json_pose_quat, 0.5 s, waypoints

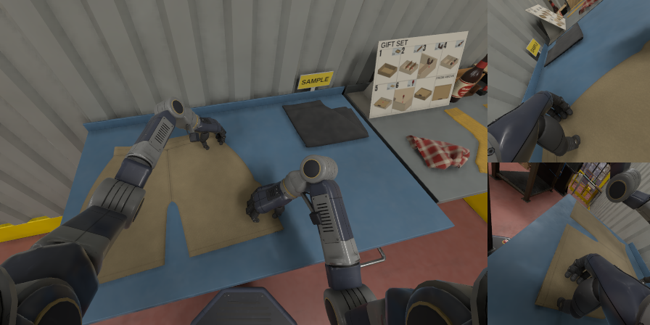R 365 -67 837, 0 0 -100, -13 99 0, 40, tips 15 19 124, 21 74 125, 4 75 125, -13 75 122, -27 77 109. L 663 118 837, 4 1 -100, -52 86 -1, 40, tips 15 -19 125, 21 -74 126, 4 -74 125, -12 -75 122, -28 -76 110. Base. Head 0 53. Camera 108 0 1447, 60 0 -80, 0 -100 0
{"right": {"position": [0.365, -0.067, 0.837], "rotation": [0.000, -0.067, 0.998, -0.002], "gripper": 0.040, "thumb": [0.015, 0.019, 0.124], "index": [0.021, 0.074, 0.125], "middle": [0.004, 0.075, 0.125], "ring": [-0.013, 0.075, 0.122], "little": [-0.027, 0.077, 0.109]}, "left": {"position": [0.663, 0.118, 0.837], "rotation": [0.018, -0.269, 0.963, -0.002], "gripper": 0.040, "thumb": [0.015, -0.019, 0.125], "index": [0.021, -0.074, 0.126], "middle": [0.004, -0.074, 0.125], "ring": [-0.012, -0.075, 0.122], "little": [-0.028, -0.076, 0.110]}, "base": [0.000, 0.000, 0.000], "head": [0.001, 0.918]}

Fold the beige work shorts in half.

{"right": {"position": [0.365, -0.067, 0.833], "gripper": 0.041, "middle": [0.004, 0.075, 0.126]}, "left": {"position": [0.663, 0.118, 0.833], "index": [0.021, -0.074, 0.125], "middle": [0.004, -0.074, 0.126]}, "head": [0.002, 0.917]}
